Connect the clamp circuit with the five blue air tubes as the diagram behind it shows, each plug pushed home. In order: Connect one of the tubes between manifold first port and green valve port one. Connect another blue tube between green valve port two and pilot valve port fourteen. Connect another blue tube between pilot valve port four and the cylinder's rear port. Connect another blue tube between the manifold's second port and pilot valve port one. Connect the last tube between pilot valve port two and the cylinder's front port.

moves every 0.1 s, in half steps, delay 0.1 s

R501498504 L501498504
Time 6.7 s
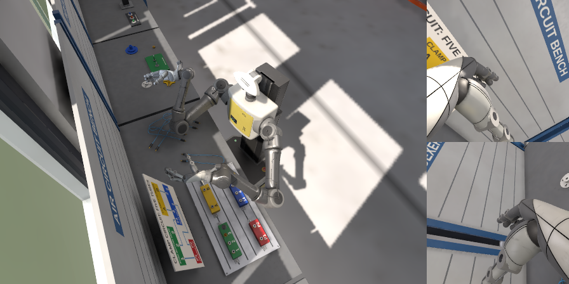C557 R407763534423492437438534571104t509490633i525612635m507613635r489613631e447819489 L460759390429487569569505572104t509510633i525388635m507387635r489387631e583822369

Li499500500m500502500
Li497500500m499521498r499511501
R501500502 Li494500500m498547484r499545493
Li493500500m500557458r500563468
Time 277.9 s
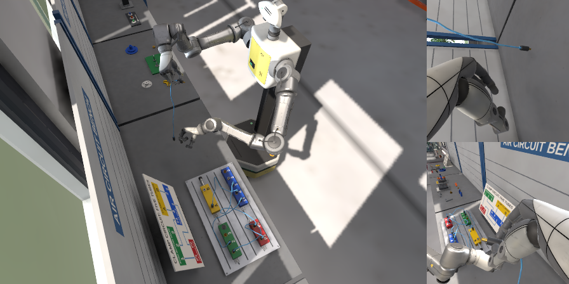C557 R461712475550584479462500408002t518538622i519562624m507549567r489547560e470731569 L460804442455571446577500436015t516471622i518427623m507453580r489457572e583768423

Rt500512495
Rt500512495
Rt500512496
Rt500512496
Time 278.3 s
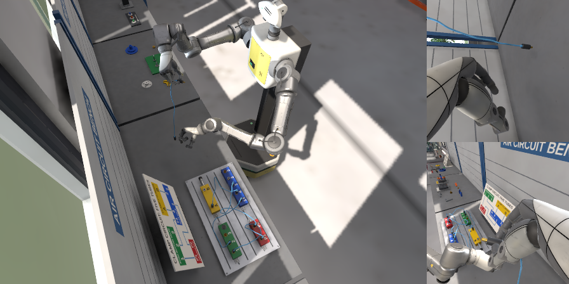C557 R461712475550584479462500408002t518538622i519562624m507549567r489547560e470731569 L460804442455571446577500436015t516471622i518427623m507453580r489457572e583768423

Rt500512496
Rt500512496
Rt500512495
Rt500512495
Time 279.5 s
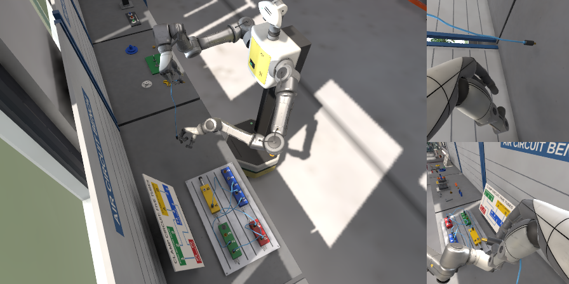C557 R461712475550584479462500408002t518538622i519562624m507549567r489547560e470731569 L460804442455571446577500436015t516471622i518427623m507453580r489457572e583768423

Rt500512495
Rt500512496
Rt500512496
Rt500512496
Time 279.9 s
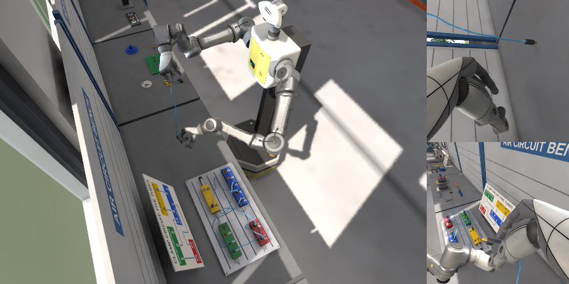C557 R461712475550584479462500408002t518538622i519562624m507549567r489547560e470731569 L460804442455571446577500436015t516471622i518427623m507453580r489457572e583768423

Rt500512496
Rt500512496
Rt500512495
Rt500512495
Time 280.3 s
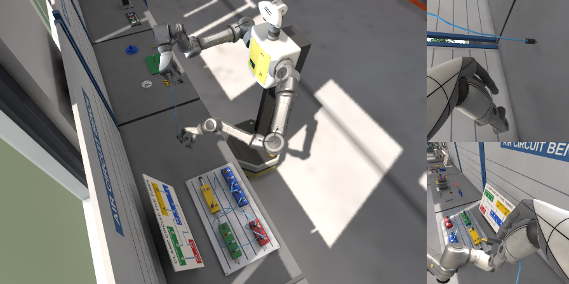C557 R461712475550584479462500408002t518538622i519562624m507549567r489547560e470731569 L460804442455571446577500436015t516471622i518427623m507453580r489457572e583768423

Rt500512495
Rt500512496
Rt500512496
Rt500512496
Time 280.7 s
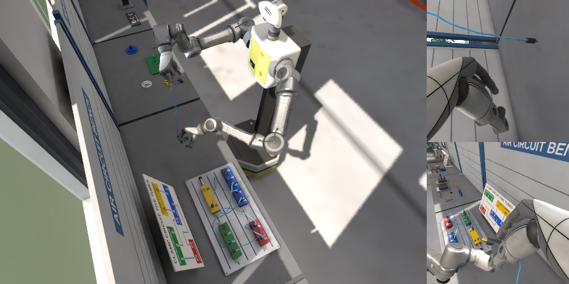C557 R461712475550584479462500408002t518538622i519562624m507549567r489547560e470731569 L460804442455571446577500436015t516471622i518427623m507453580r489457572e583768423

Rt500512496
Rt500512496
Rt500512495
Rt500512495
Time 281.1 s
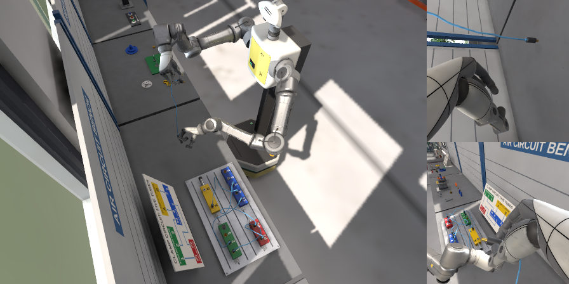C557 R461712475550584479462500408002t518538622i519562624m507549567r489547560e470731569 L460804442455571446577500436015t516471622i518427623m507453580r489457572e583768423

R502502506t500512495
R503508507t500512496
R506518510t499512496
R509530513t499512496
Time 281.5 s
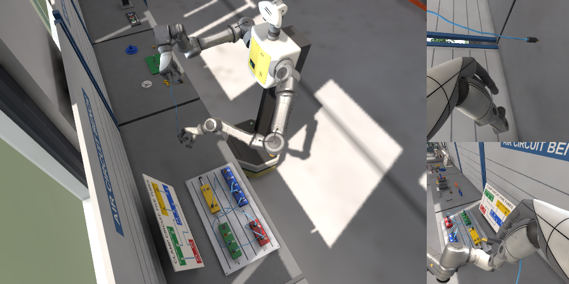C557 R461713476550584479462500408002t518538622i519562624m507549567r489547560e470732570 L460804442455571446577500436015t516471622i518427623m507453580r489457572e583768423

R510542515t499512496
R513550517t499512496
R514554518t499512495
R516554520t499512495
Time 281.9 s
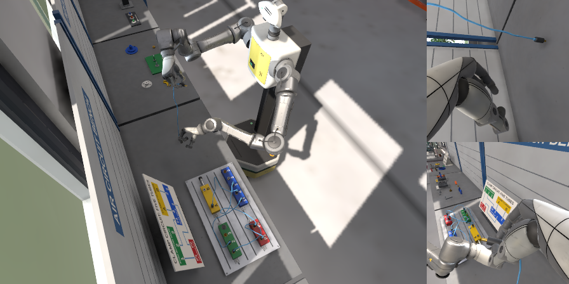C557 R463723478550584479461500408002t518538622i519562624m507549567r489547560e469744574 L460804442455571446577500436015t516471622i518427623m507453580r489457572e583768423

R518552523t499512495
R519552527t499512496
R523552536500498500500t499512496
R528554545500494500500t499512496
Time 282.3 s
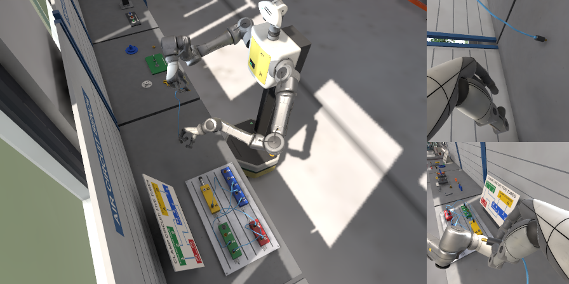C557 R467734483550584479461499408002t518538622i519562624m507549567r489547560e469756579 L460804442455571446577500436015t516471622i518427623m507453580r489457572e583768423

R532562554500490500500t499512496i502488494
R534570560502486499500t500515494i503485492
R533576564502484499500t500518492i503483490e517578545
R533580564502482499500t501521491i504480488
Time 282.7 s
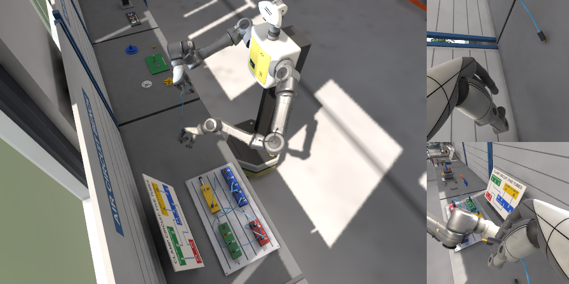C557 R473747493551584482468499405002t518538622i519562623m507549567r489547560e471771588 L460804442455571446577500436015t516471622i518427623m507453580r489457572e583768423

R533582564500482500500t501523489i502478486
R531584565500482500500t502526488i500477485
R530584568502482499500t502527487
R530584566502482499500t502526488
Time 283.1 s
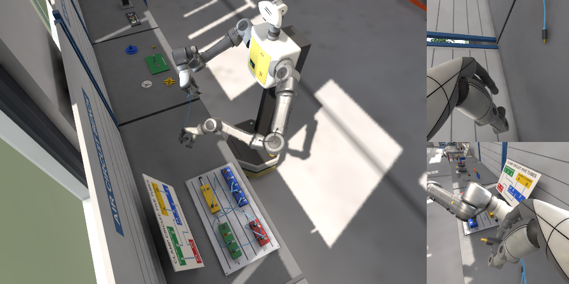C557 R480765506553584488479499402001t518538621i520561623m507549567r489547560e477786600 L460804442455571446577500436015t516471622i518427623m507453580r489457572e583768423

R529586564502482499500t502526488i504476485
R531588563501480497500t502526488
R529586564500480500500t502526488e541554557 L501498504
R529586564500482500500t502526487e543552556 L501498508
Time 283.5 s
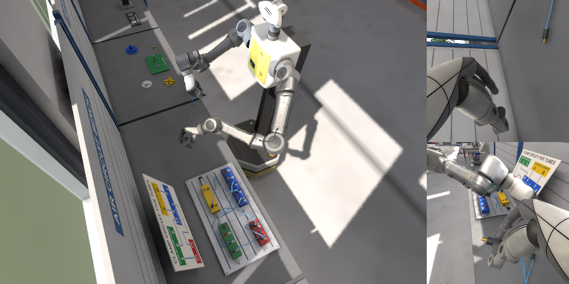C557 R487783519554584495492500400001t518538622i520561623m507549567r489547560e484798613 L460804442455571446577500436015t516471622i518427623m507453580r489457572e583768423

R528584562500482500500t502526487e543544556 L501502525
R526586563502482499500t502526487e541538557 L501506547
R524578557502484499500t502526488 L499512575
R521566548500488500500t502526488i504477485 L498520601
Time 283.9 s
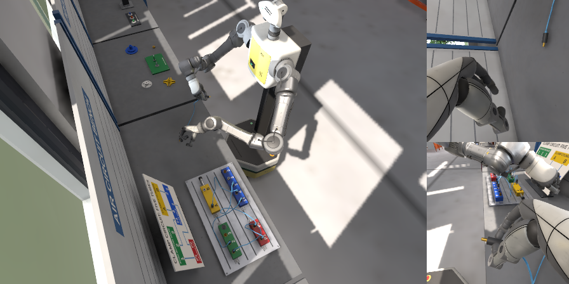C557 R492801532554584502505500400001t518538621i520561623m507549567r489547560e494807625 L460805449455571446577500436015t516471622i518427623m507453580r489457572e580772426

R514544535500490500500t502523489i504479487 L498526617
R509528522t501518493i503484491m500500499r500500499 L496532624
R506514510t500512496i502489495 L495538620
Rt500512496i502490495 L494546614
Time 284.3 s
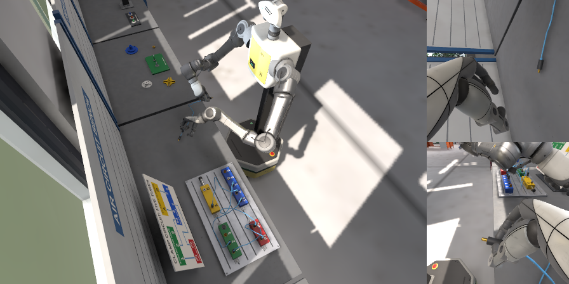C557 R495810539554584505510499401001t518538621i519562623m507549567r489547560e498809630 L459811472455571446577500436015t516471622i518427623m507453580r489457572e571785437

Rt500512496m500500501 L494548595
Rt500512495i502489494r500500501 L492548574
Rt500512495 L494540545
Rt500512495 L496528523
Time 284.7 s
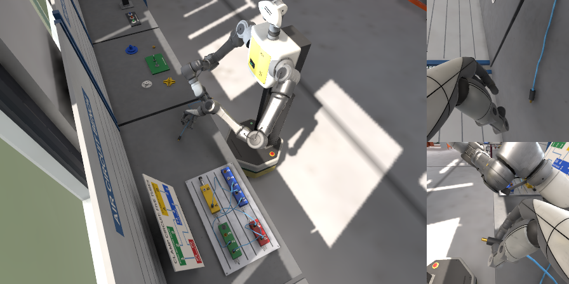C557 R495810539554584505510500401002t518538622i519562623m507549567r489547560e498809630 L457821490455570445577499436015t516471622i518427623m507453580r489457572e565795448

Rt500511496 L499514509
Rt500512496 L501504504
Rt500512496 L503500501502500499500
Rt500512496
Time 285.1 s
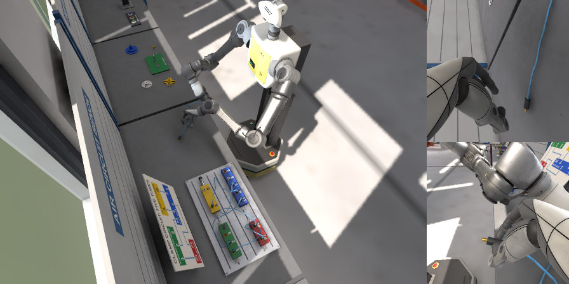C557 R495810539554584505510500401002t518538622i519562623m507549568r489547560e498809630 L457824492455571445577500436015t516471622i518427623m507453580r489457572e565796449

Rt500512496
Rt500512495
Rt500512495
Rt500512496 L502498499
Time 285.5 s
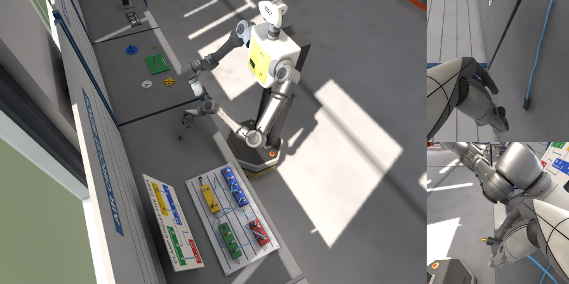C557 R495810539554584505510500401002t518538622i519562623m507549568r489547560e498809630 L457824492455571446577500436015t516471622i518427623m507453580r489457572e565796449

R502498499t500512496 L503498497
Rt500512496
Rt500512495
R502500499t500512495
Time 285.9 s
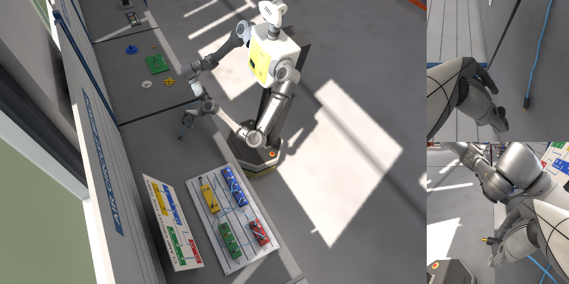C557 R495810538554584505510500401002t518538622i519562623m507549568r489547560e497809630 L457824492455571446577500436015t516471622i518427623m507453580r489457572e566796449

Rt500512496
Rt500512496 Le493486492
Rt500512496 Le481460473
Rt500512495 Le472438460
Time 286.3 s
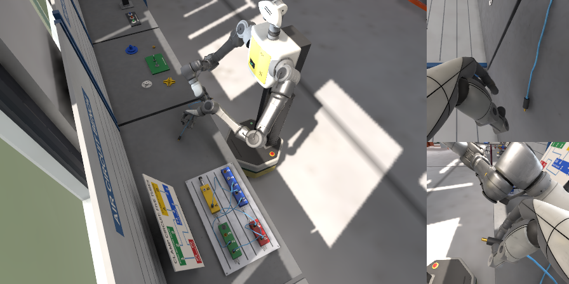C557 R495810538554584505510500401002t518538622i519562623m507549568r489547560e497809630 L457824492455571446577500436015t516471622i518427623m507453580r489457572e564793447

Rt500512495 Le465426460
Rt500512496 Le465422464
R503498501t500512496 L501498502e466428472
Rt500512496 L496504501500498500500e474458489
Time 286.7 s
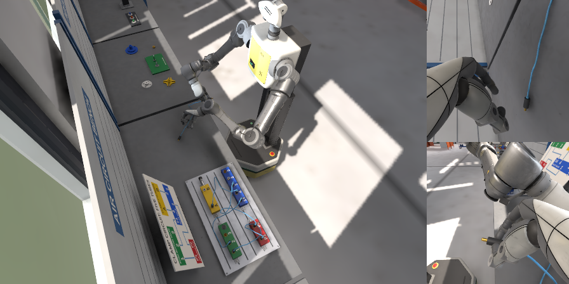C557 R495810538554584505510500401002t518538622i519562623m507549568r489547560e498809630 L457824492455571446577500436015t516471622i518427623m507453580r489457572e558778439

Rt500512496 L489508498500494500500
Rt500512496 L478520500500484500500
Rt500512495 L470528499500474500500
Rt500512495 L468534500500464500500
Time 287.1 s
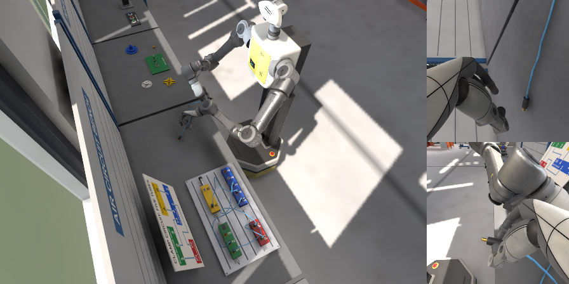C557 R495810538554584505510500401002t518538622i519562623m507549568r489547560e498809630 L453828491461571441583500445015t516471622i518427623m507453580r489457572e553780444

Rt500512495 L468532501501462502500
Rt500512496 L477524502501468502500
Rt500512496 L487516501498478501500e484530543
Rt500512496
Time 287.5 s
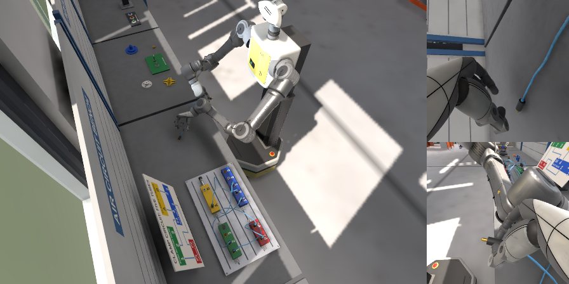C557 R495810538554584505510500401002t518538622i519562623m507549568r489547560e498809630 L448834491474571435593500463015t516471622i518427623m507453580r489457572e548786453

Rt500512496 L502502499
Rt500512496 L502498499
Rt500512495
Rt500512495 L500500500
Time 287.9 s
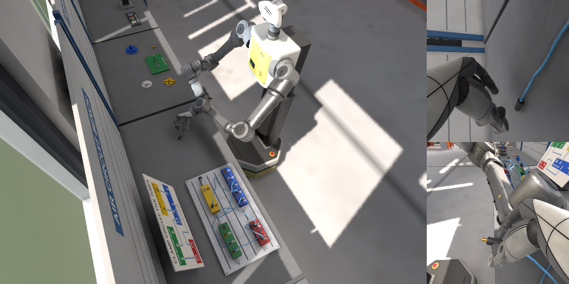C557 R495810538554584505510500401002t518538622i519562623m507549568r489547560e497809630 L448834490475570433594500465015t516471622i518427623m507453580r489457572e547788456

Rt500512495 L501506497
Rt500512496i502489495 L499516492
Rt500512496 L496530484
Rt500512496 L494542479502498499500
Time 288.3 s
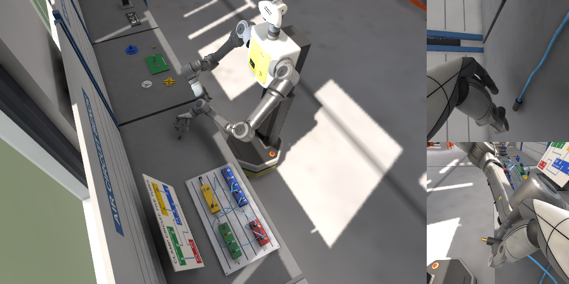C557 R495810538554584505510500401002t518538622i519562624m507549568r489547560e497809630 L447838489475570433594500465015t516471622i518427623m507453580r489457572e548789456

Rt500512495 L496544478
Rt500512495 L495538482
Rt500512495 L497530486
Rt500511496 L499524492
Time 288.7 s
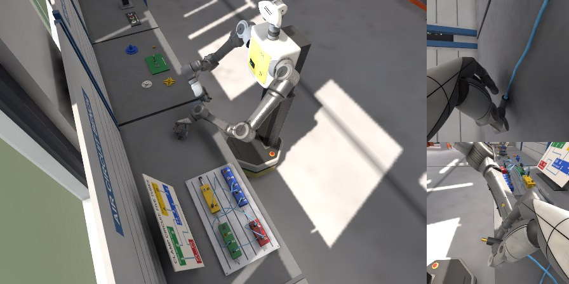C557 R495810538554584505510500401002t518538621i519563624m507549568r489547560e497809630 L445847485477571434594500466015t516471622i518427623m507453580r489457572e549792458

Rt500511496 L500516496
Rt500511496 L501510497
Rt500511496 L501504497
Rt500511496 Li500500501
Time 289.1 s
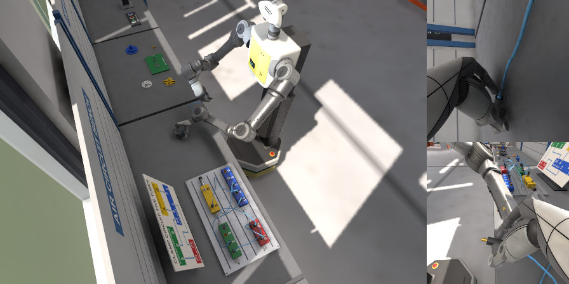C557 R495810539554584505510500401002t518538621i519563624m507549568r489547560e497809630 L445849484476571434594500466015t516471622i518428623m507453580r489457572e550793458

Rt500511496 Lt500499500
Rt500511496 L504504499500500500500t501494499i501505499m500500498r500500498
Rt500511496 Lt501490498i502509497m500500496r500500497
Rt500511496 Lt501490498i502510497r500500497
Rt500511496 Lt500491498i501509498m500500497r500500497
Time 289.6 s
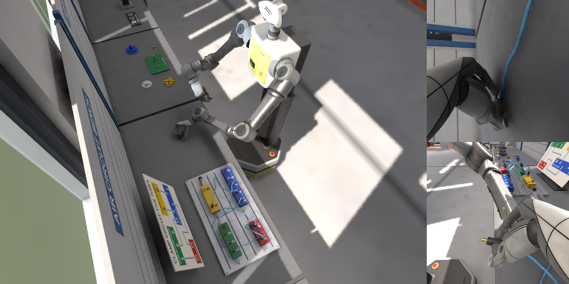C557 R495810538554584505510500401002t518538621i519563624m507549568r489547560e497809630 L445849484476571434594501466006t517465621i519434621m507453577r489457569e550793458

Rt500511496 L502502499t501483495i502514494m500500497r500500497
Rt500511496 Lt502476490i504520489m500500497r500500497
Rt500511496 Lt502477490m500500497r500500497
Rt500511496 Lt502475490i504521489m500500497r500499497
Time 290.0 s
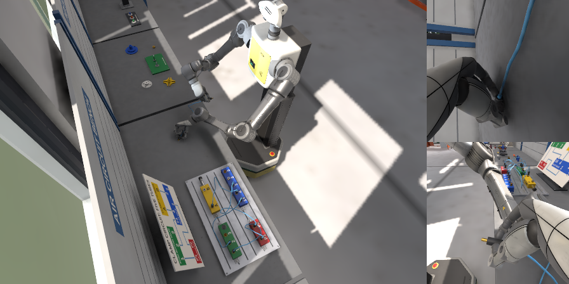C557 R495810538554584505510500401002t518538622i519563624m507549568r489547560e497809630 L445849484476571434594500466002t518463620i519437621m507453573r489457566e550793458

Rt500511496 L500500500t502475490m500500497r500499497
Rt500511496 L500494500t502475489i504521488m500500497
Rt500511496 L500480500504498499500t503475488m500499498r500499498e493486492
R502498499501498502500t500511496 L499460498509494496500t502475489m500499498e491478487
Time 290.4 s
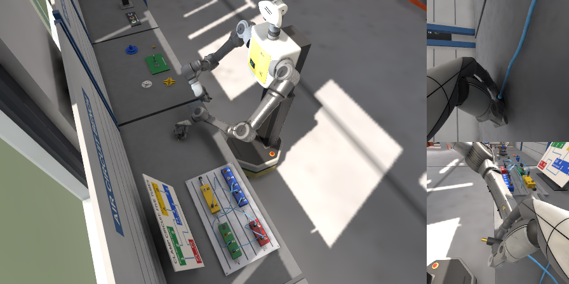C557 R495810538554584505510500401002t518538622i519563624m507549568r489547560e497809630 L445847484476572434594500466002t518462621i520437622m507452569r489455562e549792457

R499496498500498504500t500511496 L499440496519488495500t502478490i503519489r500499499e487470483
R496494495498498507500t500511496 L495428493531480492500t501483493i502515492m500499498r500499498
R482488486496494519500t500511496 L491420488543472490500t501483493m500499499r500499499
R465482475495490532500t500511496 L491422487554468490500t502480491i504517490r500499499
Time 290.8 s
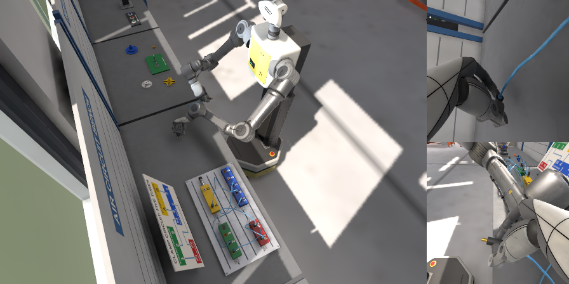C557 R493810537549587506513499401002t518538622i519563624m507549568r489547560e495807629 L444835483489585449598501479002t518462622i519437622m507451567r489454560e547786454

R448474464490486547500t500511496 L490424485559466492500t502478490i504519489m500500501
R438470455487482556500t500513495i502487493e455464462 L489428483559464497500t502479491i504518490
R430468452483480562500t500516494i502484492 L490428480560464500500t501484493i503513493m500500499r500499499
R427468451480480565500t500518492i503482489 L490428480559464503500t500490496i501508496e505490485
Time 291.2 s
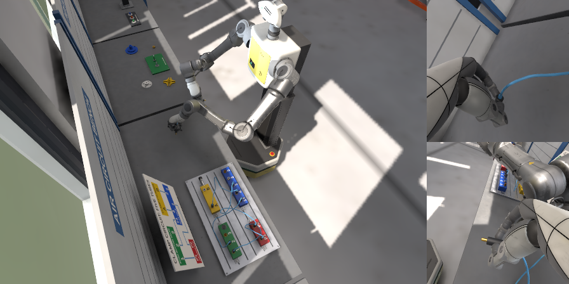C557 R480805530519598503523499403002t518538621i519562623m507549568r489547560e488802623 L442822482500598482600501501002t518462622i519437622m507451568r489453560e547783452

R427470451477482567500t501521491i504480488 L490430478559464507500t500490496m500500499e512496487
R426470453476482565500t501524489i505477486 L490434478558464512500t500490496m500500501r500500501
R424472454473480564500t502526488i504476484 L491436478558464516500t500490496
R424474454471480563500t502526487 L490438480557464519500t501487495i502512495r500501501
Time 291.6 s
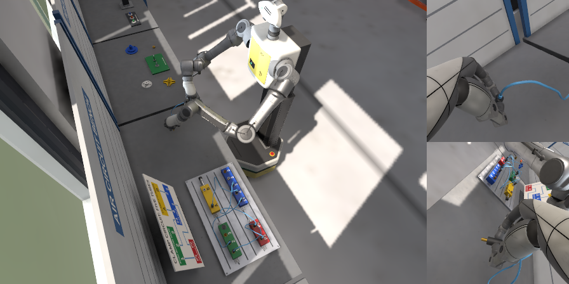C557 R463799519474596488537498407001t518538621i520562623m507549568r489547560e482796619 L439808479493597524596500527002t518462622i519437622m507451567r489453559e549783449

R423476455466480562500t502526487 L490440480554464522500t501487495
R423478457465482559500t502526488 L491446482548466524500t501487495
R430482463466484552500t502526488e516518507 L492456484539472524500t501484494i503514493
R440486467470486544500t502526488 L495468491531478518500t501481492i503517491
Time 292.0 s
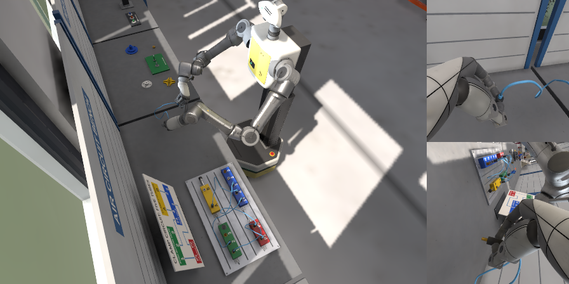C557 R443793507440569460552496415001t518538621i519562623m507549568r489547560e483796621 L436795475467577555586500552002t518462622i519437622m507451567r489454560e556792451

R457488478476490533500t502526488 L496480495517488511500t502478490i504519489
R473494487485494521500t502526488 L499490498507494506500t501482492i499517491
R488498496t502526488 Lt501488495i497511494r500499499
R497498499497500503500t501521491i504481489r500500499 L503498503501500502500t501489496i498510495
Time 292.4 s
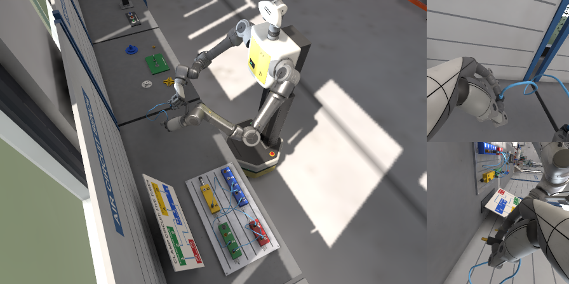C557 R436791503432554450557496418001t518538621i519562623m507549568r489547560e484798622 L435792475460571558582500557001t518461621i526438622m507451567r489453560e557794453

Rt500515494i503485493m500500498 Lt501489497i495510495
Rt499511496i502489495m500500499 Lr500501501
Rt499511496
Rt500511495m500500501
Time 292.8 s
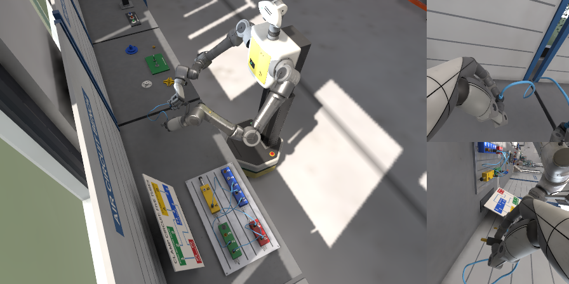C557 R436791503432553450557496418002t518538622i519562623m507549566r489547559e484798622 L435792475460570559582500557002t518462622i520437622m507451567r489454560e558795453

Rt500512495
Rt500512496r500500501 L501498504
Rt500512496
Rt500512496
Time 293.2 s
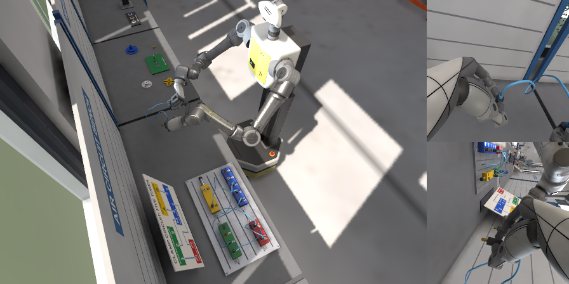C557 R436791503432553450557496418002t518538622i519562623m507549567r489547560e484798622 L435792475460570559582500557002t518462622i520437622m507451567r489454560e557795453

Rt500512495
Rt499512495
Rt499512496
Rt499512496
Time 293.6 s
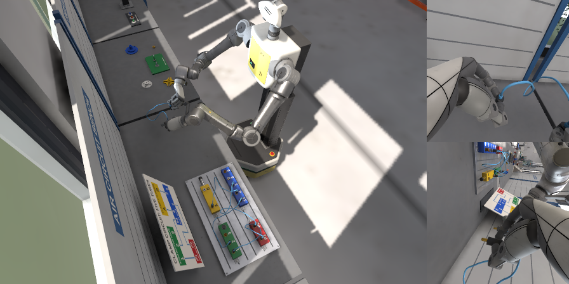C557 R436791503432553450557496418002t518538621i519562623m507549567r489547560e484798622 L435792475460570559582500557002t518462622i520437622m507451567r489454560e557795453

Rt499512496
Rt499512495
Rt499512495
Rt499512496
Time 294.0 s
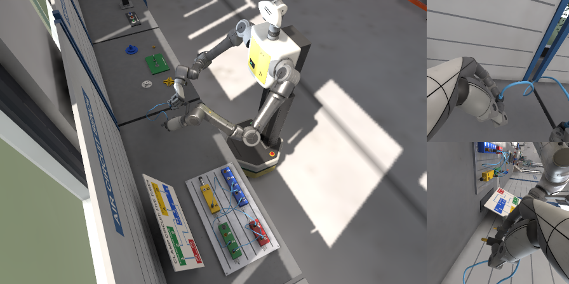C557 R436791503432553450557496418002t518538621i519562623m507549567r489547560e484798622 L435792475460570559582500557002t518462622i520437622m507451567r489454560e557795453

Rt499512496
Rt499512496 B502503507
Rt499512495 B506510521
Rt499512495 L503500497 B510517537
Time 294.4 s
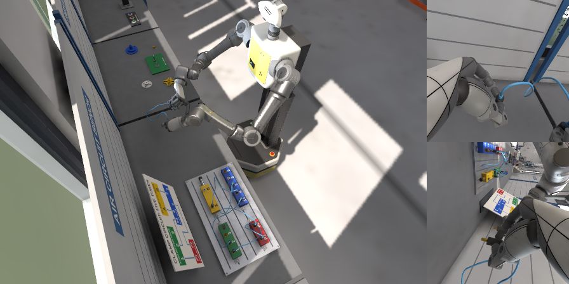C557 R437791499433553448559495419002t518538622i519562623m507549567r489547560e483798617 L437792471458571557581500559002t518462622i520437622m507451567r489454560e560795450

Rt499512496 B514524551
Rt499512496 B516529563
Rt499512496 B518533571
Rt499512495 B518534574
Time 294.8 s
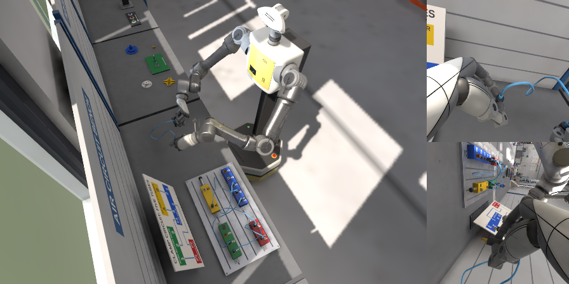C557 R452791458443553438572496431002t518538622i519562623m507549567r489547560e476798583 L456793430449570550570500572002t518462622i520437622m507451567r489454560e581795433

Rt499512495 B518533572
Rt499512495 B517531567
Rt499512496 B515527559
Rt499512496 B512521546
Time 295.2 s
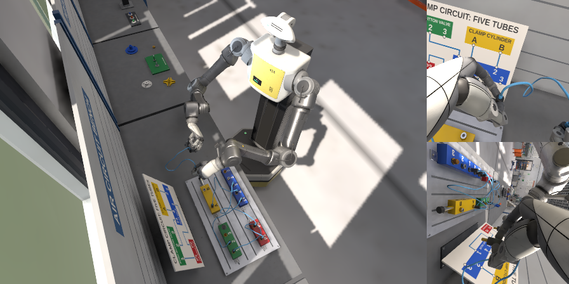C557 R476791417455553428584496445002t518538621i519562623m507549567r489547560e476798545 L486792391440570539555500584002t518462622i520437622m507451567r489454560e608795417

Rt499512496 B508514532
Rt499512495 Lt502487494i501512494 B504507515
Rt499512495 Lt502488495i501510495
Rt499512495 Lt502487494i502512494
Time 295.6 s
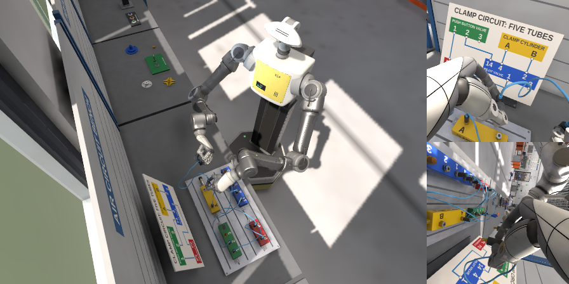C557 R485791406460553425587496450002t518538621i519562623m507549567r489547560e477798534 L496792380438570536550500587002t518462622i519437622m507451567r489454560e616795414

Rt499512496 Lt502488495i502510495
R504500499t499512496
Rt499512496
Rt499512495
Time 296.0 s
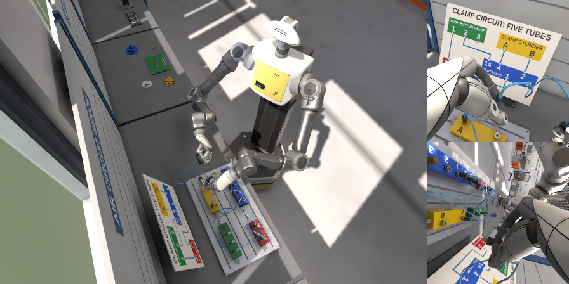C557 R485791407460553425587496450002t518538622i519562623m507549567r489547560e477798534 L496792381438570535550500587002t518462622i519437622m507451567r489454560e616795414

Rt499512495
Rt499512495
Rt499512496
Rt499512496
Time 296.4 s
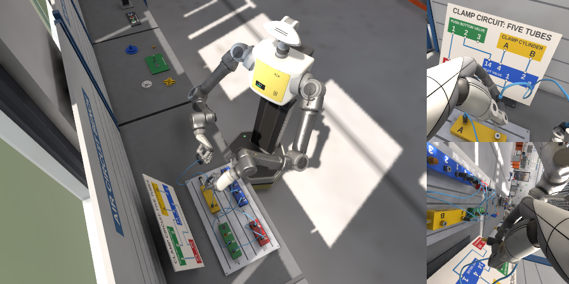C557 R485791407460553425587496450002t518538621i519562623m507549567r489547560e477798534 L496792381438570535550500587002t518462622i519437622m507451567r489454560e616795414

Rt499512496
Rt499512496
Rt499512495
Rt499512495
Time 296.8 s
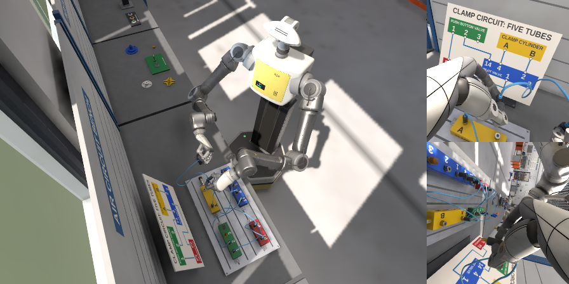C557 R485791407460553425587496450002t518538622i519562623m507549567r489547560e477798534 L496792381438570536550500587002t518462622i519437622m507451567r489454560e616795414

Rt499512495 L500506504
Rt499512496 L495520508
Rt499512496 L489546515502500499500
Rt499512496 L484570519503498497500
